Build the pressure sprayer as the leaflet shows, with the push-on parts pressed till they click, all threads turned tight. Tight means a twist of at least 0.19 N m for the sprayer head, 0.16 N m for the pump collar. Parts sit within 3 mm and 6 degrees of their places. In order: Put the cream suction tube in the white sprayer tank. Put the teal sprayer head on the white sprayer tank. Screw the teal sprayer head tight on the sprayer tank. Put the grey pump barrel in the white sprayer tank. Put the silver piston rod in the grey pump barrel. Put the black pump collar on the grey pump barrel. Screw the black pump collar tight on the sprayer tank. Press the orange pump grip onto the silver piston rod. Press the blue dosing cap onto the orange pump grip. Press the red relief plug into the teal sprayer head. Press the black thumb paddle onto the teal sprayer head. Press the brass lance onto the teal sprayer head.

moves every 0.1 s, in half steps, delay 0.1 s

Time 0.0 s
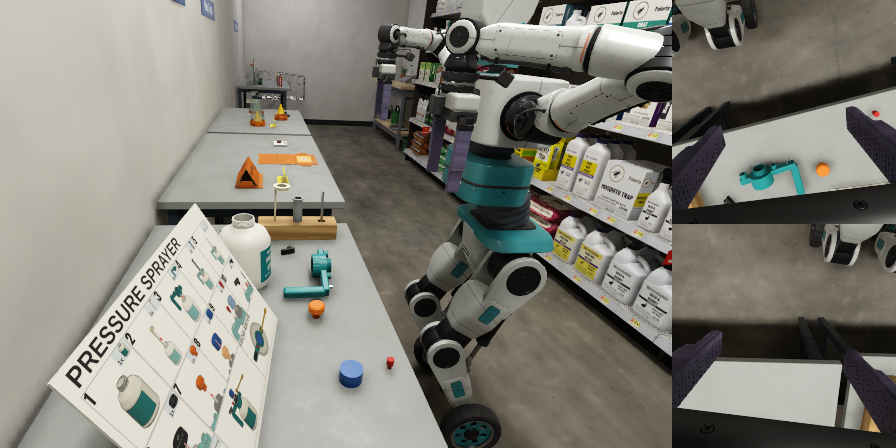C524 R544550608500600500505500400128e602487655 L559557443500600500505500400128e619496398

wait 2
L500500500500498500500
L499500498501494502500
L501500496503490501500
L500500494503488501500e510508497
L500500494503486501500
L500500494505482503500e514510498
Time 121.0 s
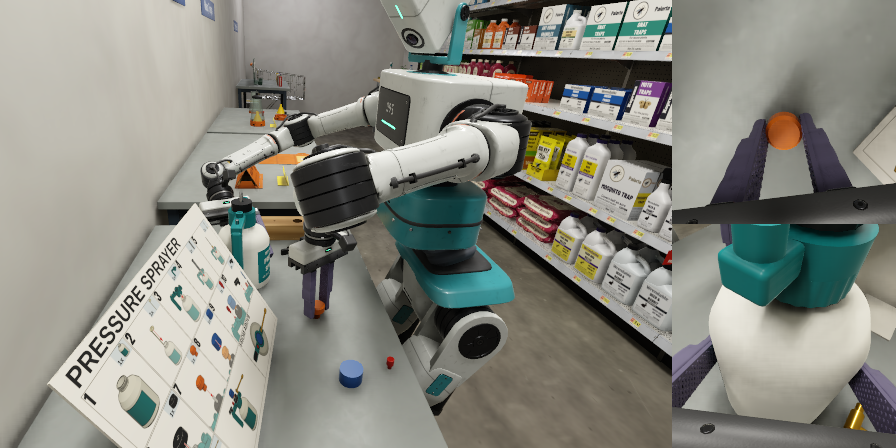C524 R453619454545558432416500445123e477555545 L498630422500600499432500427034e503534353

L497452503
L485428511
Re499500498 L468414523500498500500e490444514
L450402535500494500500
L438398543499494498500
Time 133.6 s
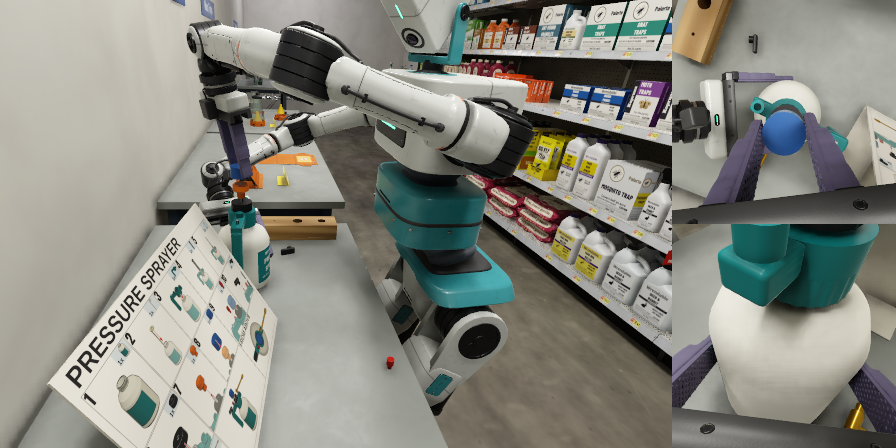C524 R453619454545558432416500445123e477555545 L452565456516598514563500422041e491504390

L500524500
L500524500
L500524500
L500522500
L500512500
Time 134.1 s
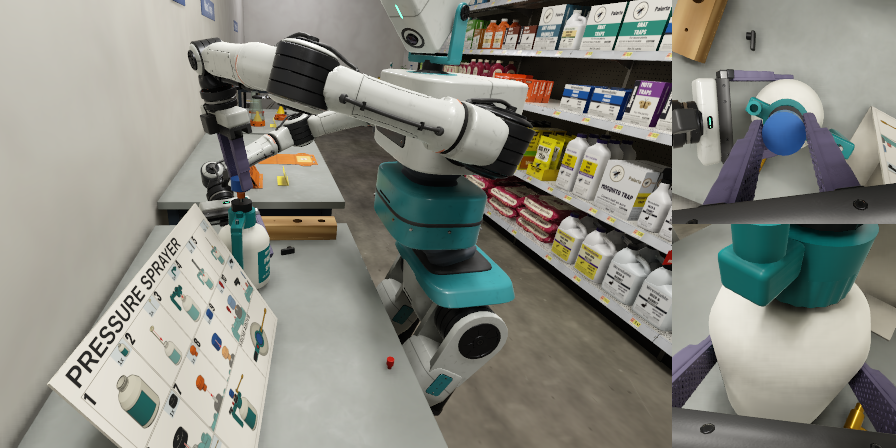C524 R453619454545558432416500445123e477555545 L452572456516598514563501422041e490508389

L500504500
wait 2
L500510500
L501518502
L501528502
L503534501
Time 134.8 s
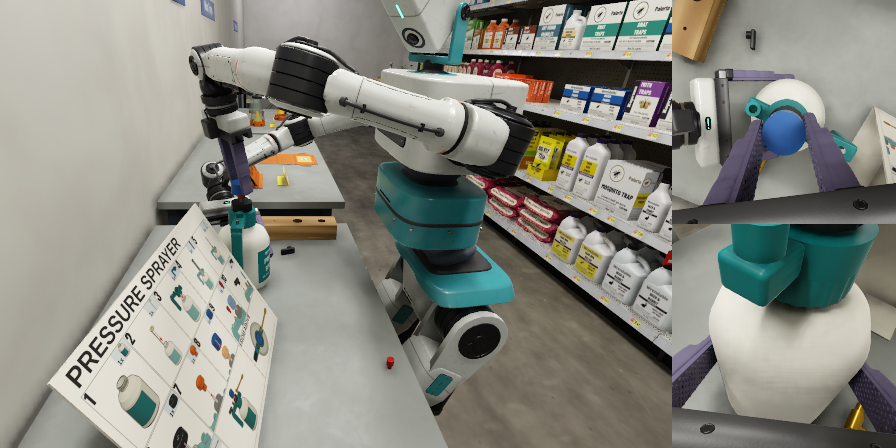C524 R453619454545558431416500445123e477555545 L452573456515598514563501423041e490509389

L502536499
L502534499
L499524498497500499500
L499514498
L499508498
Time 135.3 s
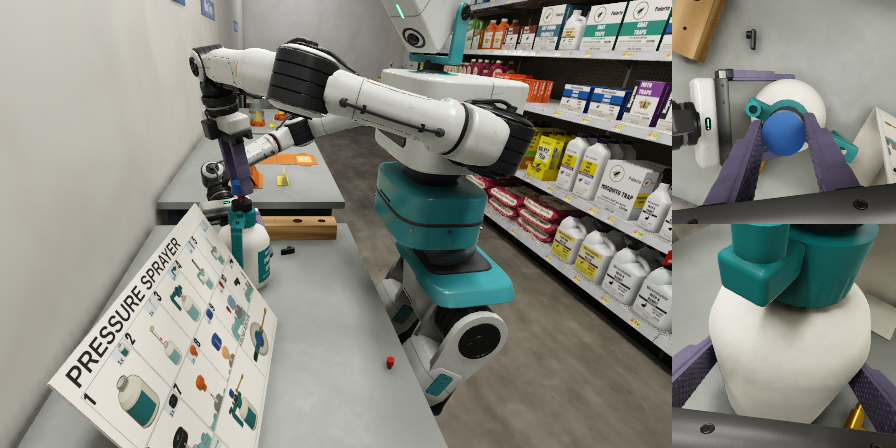C524 R453619454545558432416500445123e477555545 L452574456516598514563501423041e490509389

L499500498
hold
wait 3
R500500500500500500510 L500500500500500500511
hold
hold
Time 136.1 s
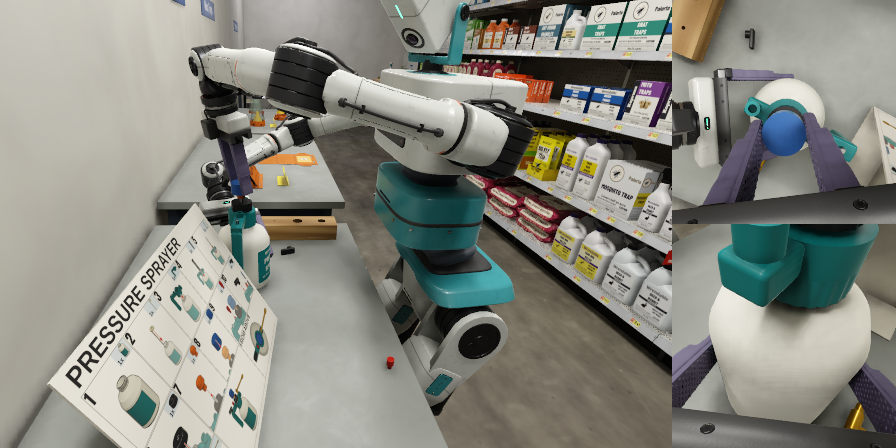C524 R453619454545558432416500445123e477555545 L452574456516598513563500422041e490509389

hold
hold
R500500500
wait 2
L497484497
L494468496
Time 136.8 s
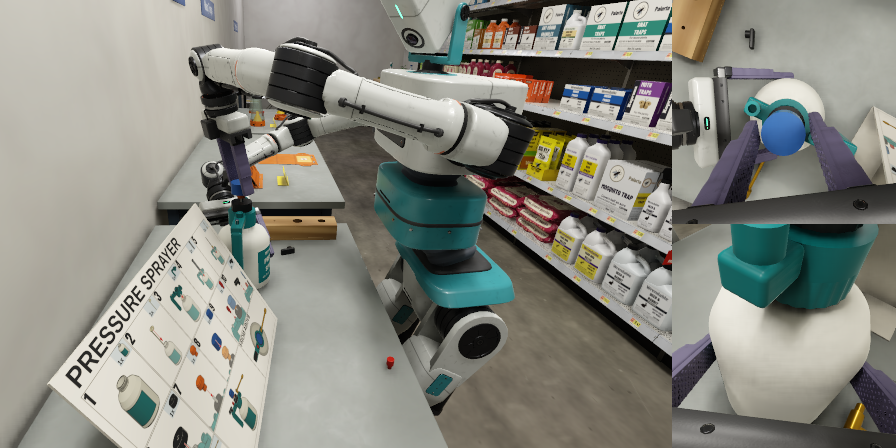C524 R453619454545558432416500445128e477555545 L452574456516598513563500422052e490509389

L494460496
L494466496500500500495
L497480497
L500494500
L500500500500500500495
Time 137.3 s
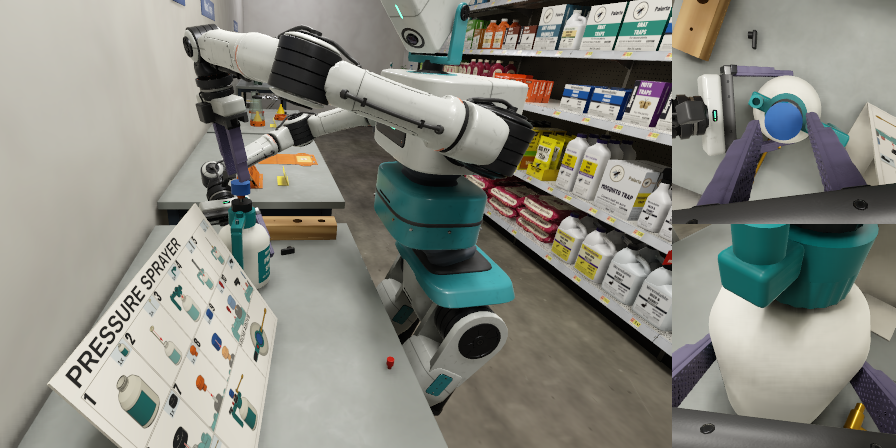C524 R453619454545558432416500445128e477555545 L451566455516598514563501423047e491506390

L500500500
L500500500500500500495
hold
L500500500500500500495
hold
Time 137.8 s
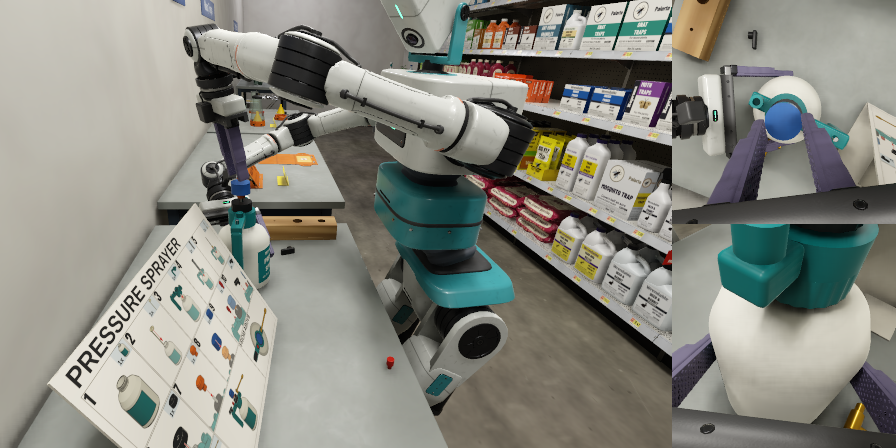C524 R453619454545558432416500445128e477555545 L451565455516598514563501423032e491506390

L500500500500500500495
hold
L500500500500500500495
hold
L500500500500500500495
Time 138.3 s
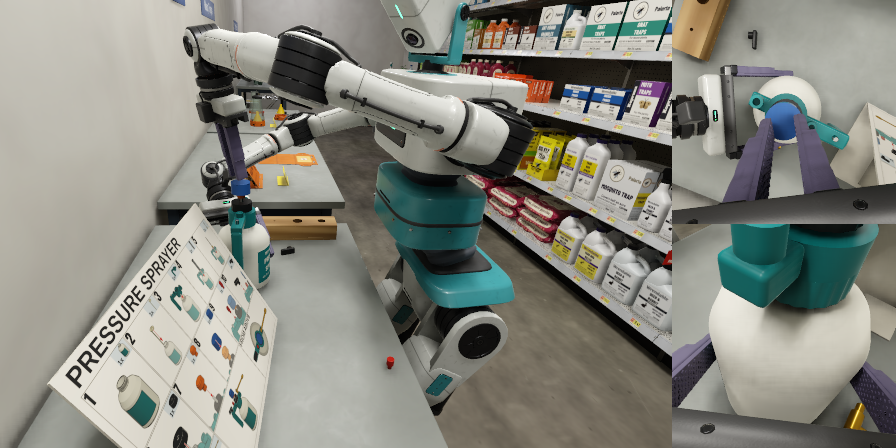C524 R453619454545558432416500445128e477555545 L451565455516598514563501423022e491506390

hold
L500500500500500500495
hold
L500500500500500500497
hold
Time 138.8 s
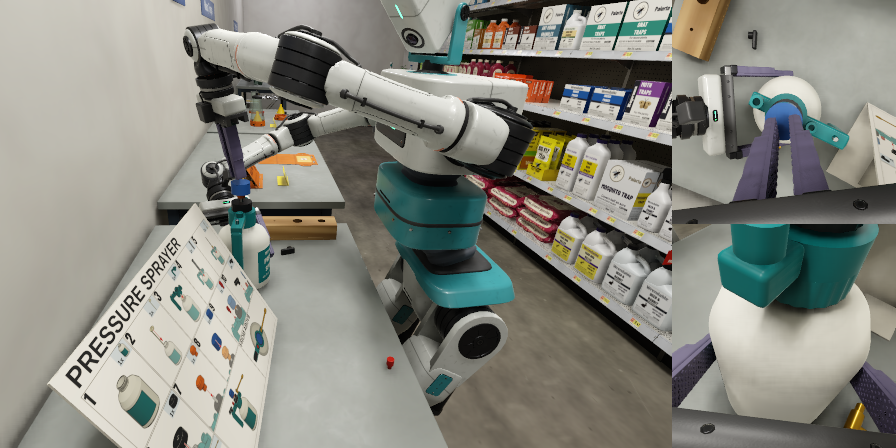C524 R453619454545558432416500445128e477555545 L451565455516598513563501423009e491506390

L500500500500500500497
hold
L500500500500500500497
hold
L508504506
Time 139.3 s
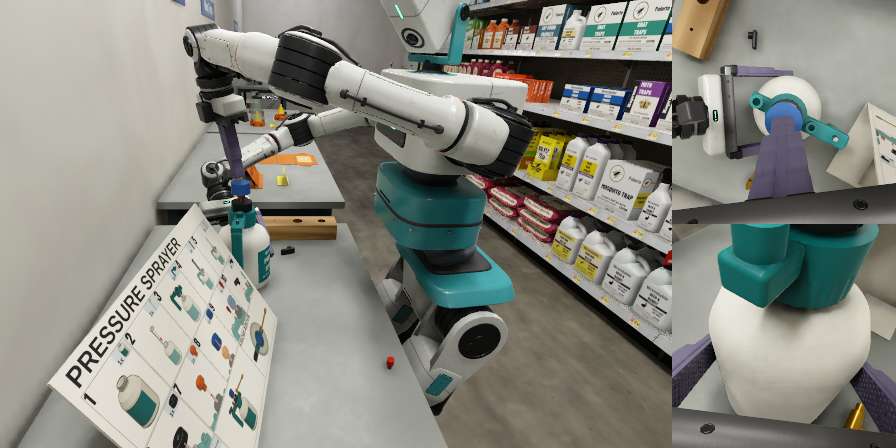C524 R453619454545558432416500445128e477555545 L451565455516598513563501423000e491506390

L514506512
L512512511
L506516506
hold
hold
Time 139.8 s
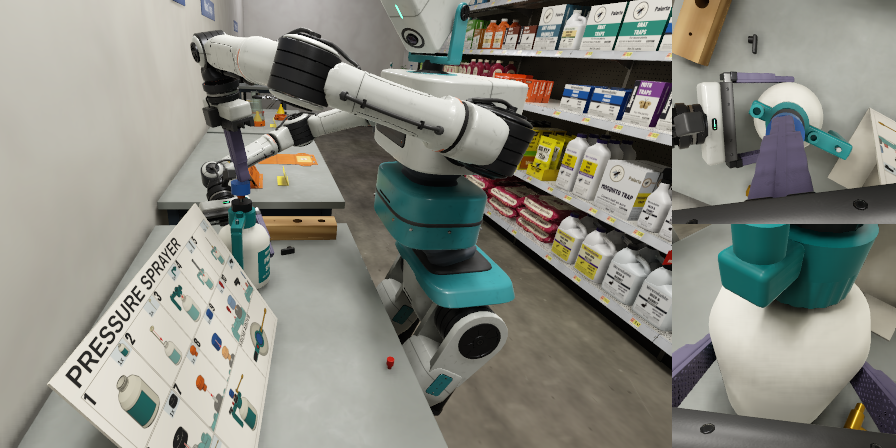C524 R453619454545558432416500445128e477555545 L453568457516598513563501422000e491506390

L500500500
hold
hold
L500502500
L500504500
L500506500
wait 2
L500512500
L500518500
L503526501
L503534501
L503538501
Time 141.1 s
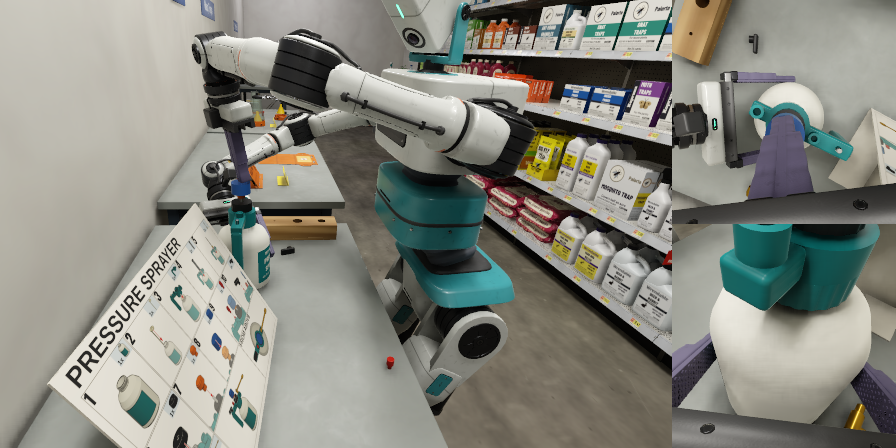C524 R453619454545558432416500445128e477555545 L453568457515598514563501423000e490507389

L503542501
hold
hold
L502532499
L500522500
L500512500499500496500
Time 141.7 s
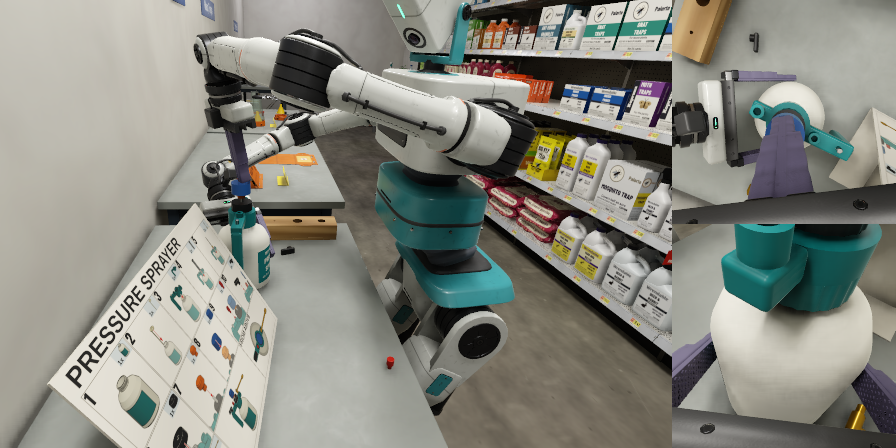C524 R453619454545558432416500445128e477555545 L453568457514598514563502423000e490507389

L500506500
L500504500
L500504500
hold
hold
R495494510 L500482500
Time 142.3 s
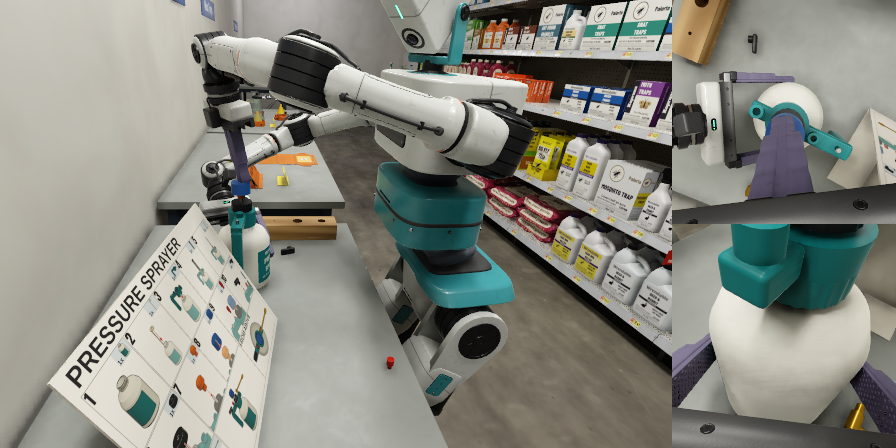C524 R453619454545558432416500445128e477555545 L453568457515598513564500423000e490507390

R487486519 L503464497
R484480522 L521464481e512474473
R487482523 L543482457501502497500e518478439
R485482524 L562508433
R483478525 L577532420503502495512
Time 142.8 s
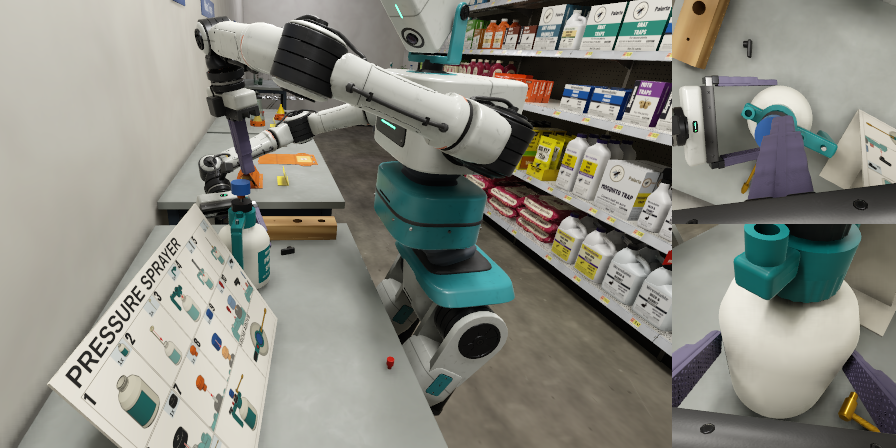C524 R450615458545558431416500446128e477553547 L458562452516598513563500422000e493502384

R479472532 L582548417504504492500
R474468542 L584554416504504492500
R470468558505500503500 L583556418502504493500
R471470573511500507495 L583556418502504493515
R475478597519500513500 L583560418504504492500e565534416
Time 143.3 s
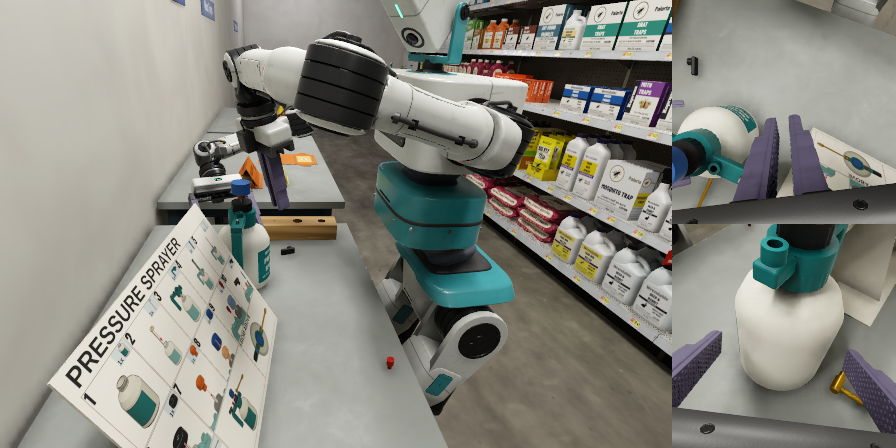C524 R443608469544559432416500446128e477548550 L479574431520597516561500421012e504509355

R477486617526500515500 L581560419504504492512e573532421
R478492627529500518500 L582560421502506493500e578534428
R481496628530500520495 L582560421502506493500
R482498619529498518500 L582562421504504492500
R485498604526498515495e521470531 L580564422504504492500
